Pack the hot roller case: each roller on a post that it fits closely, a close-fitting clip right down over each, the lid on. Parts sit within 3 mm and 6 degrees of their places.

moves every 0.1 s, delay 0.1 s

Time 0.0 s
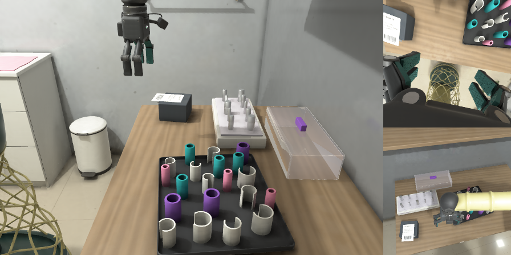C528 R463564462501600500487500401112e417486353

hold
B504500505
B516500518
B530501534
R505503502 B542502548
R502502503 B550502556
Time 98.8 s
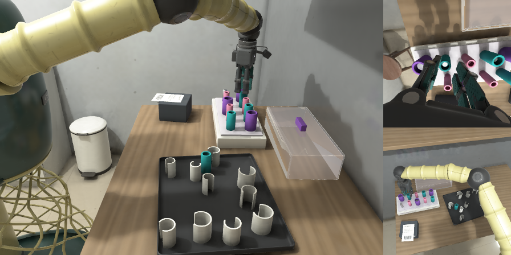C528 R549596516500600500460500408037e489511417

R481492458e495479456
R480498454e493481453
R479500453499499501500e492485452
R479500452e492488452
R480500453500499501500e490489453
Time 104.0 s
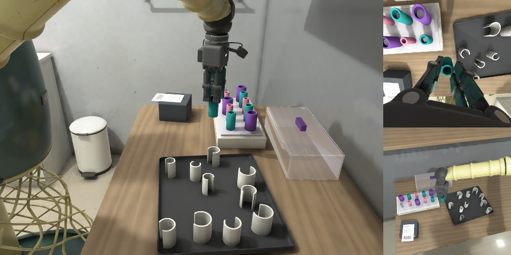C528 R517581457499600499464499407027e470488353

R512501552e516500549
R511500552e513500549
R511501553
R512501553
R512501552
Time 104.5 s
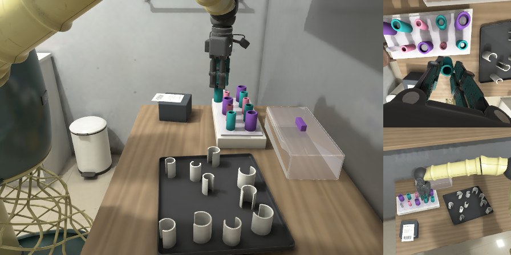C528 R524581489499600499464499407027e478489380

R512500552
R512500552
R512501552e504510551
R512502552e502512552
R511503549e501514548
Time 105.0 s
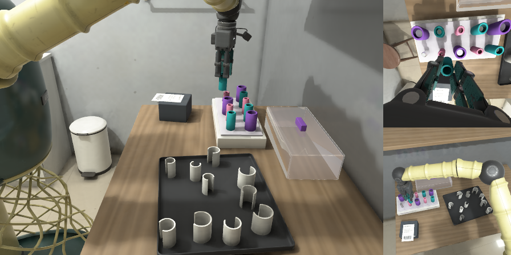C528 R530581514499600499464499407027e483495408

R509507541
R507509529
R504510516
R502508506
R501505501
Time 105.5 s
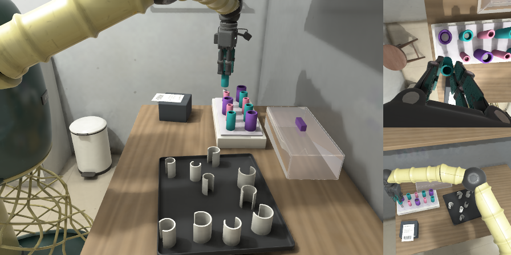C528 R534585534500600500464500407027e483503427

hold
hold
hold
R500500500
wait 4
R500500499
hold
hold
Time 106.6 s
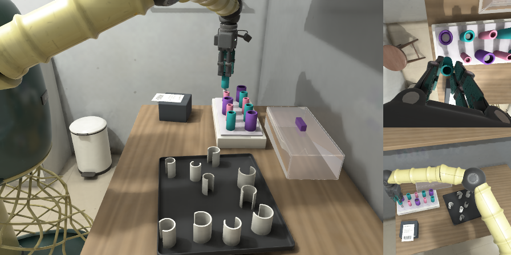C528 R534586534500600500464500407027e484503428

R499500500
hold
hold
R499501500
R499502500
R499503501
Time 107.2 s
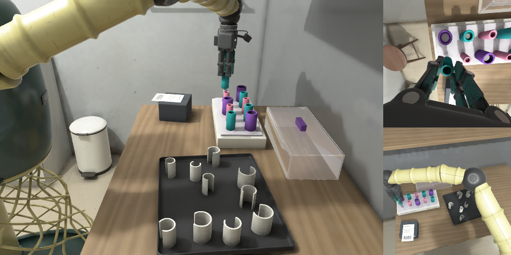C528 R534586534500600500464500407027e484503427

R499505501
R499506500
R500506500
R500504500
hold
